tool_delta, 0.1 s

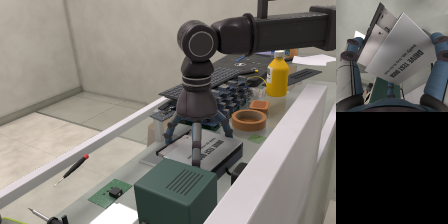R 39 361 601, -4 100 2, 83 4 -56, 142, tips 0 -74 148, 79 43 140, -85 45 137. Camera 400, -3 40 92, 100 7 0

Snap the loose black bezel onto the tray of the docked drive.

R499499500500500500498t500533502i444471506m551478512
